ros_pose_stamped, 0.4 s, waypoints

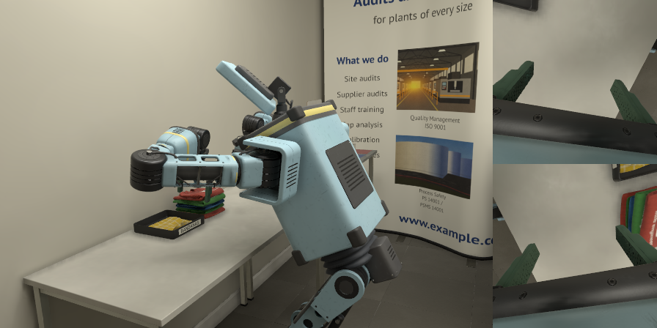R 377 -163 232, 21 9 -97, 98 1 21, 109. L 380 186 229, 21 -8 -98, -98 1 -21, 110. Base. Camera -530 1356 616, 50 -85 -19, -87 -50 -4
right_pose: {position: {x: 0.3769, y: -0.1632, z: 0.2318}, orientation: {x: 0.697, y: 0.708, z: 0.104, w: 0.043}}
right_gripper: {position: 0.1093}
left_pose: {position: {x: 0.3805, y: 0.1857, z: 0.2286}, orientation: {x: -0.698, y: 0.708, z: -0.102, w: 0.045}}
left_gripper: {position: 0.1100}
base: {forward: 0.0000, left: 0.0000, turn_left: 0.000}

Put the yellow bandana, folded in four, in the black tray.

finished: true
